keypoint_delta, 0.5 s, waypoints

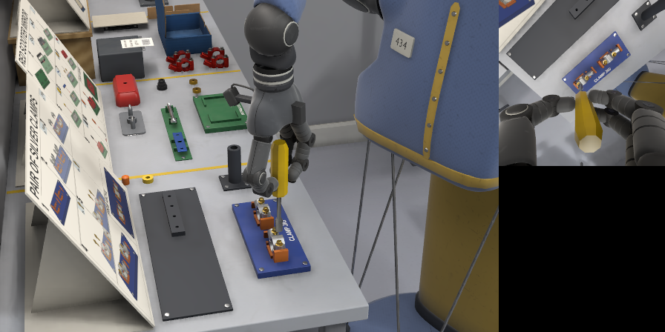R 34 657 1114, 4 100 5, 53 -6 84, 18, tips 0 -21 158, 15 19 160, -15 20 160. Base. Camera 813, -1 49 87, 100 2 0

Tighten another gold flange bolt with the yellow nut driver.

R505492518517498512456500490t500504498i500497499m500497499 B500500500
